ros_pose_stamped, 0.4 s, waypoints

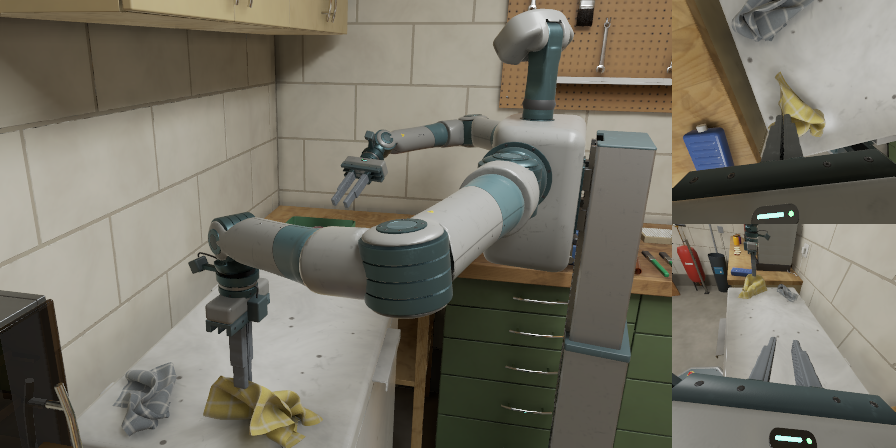R 557 -139 254, 15 85 -50, 99 -17 1, 29. L 445 547 120, 0 0 -100, 5 -100 0, 2. Base. Camera -35 1243 665, 38 -87 -30, -91 -40 1
right_pose: {position: {x: 0.5573, y: -0.1388, z: 0.2538}, orientation: {x: -0.662, y: -0.559, z: -0.384, w: 0.319}}
right_gripper: {position: 0.0290}
left_pose: {position: {x: 0.4451, y: 0.5473, z: 0.1200}, orientation: {x: -1.000, y: -0.026, z: -0.001, w: 0.000}}
left_gripper: {position: 0.0022}
base: {forward: 0.0000, left: 0.0000, turn_left: 0.000}

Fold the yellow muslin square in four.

right_pose: {position: {x: 0.5573, y: -0.1389, z: 0.2537}, orientation: {x: -0.662, y: -0.559, z: -0.383, w: 0.319}}
left_pose: {position: {x: 0.4558, y: 0.5185, z: 0.1997}, orientation: {x: -0.994, y: 0.105, z: 0.004, w: -0.001}}
left_gripper: {position: 0.0037}
base: {forward: 0.0000, left: -0.0001, turn_left: 0.000}
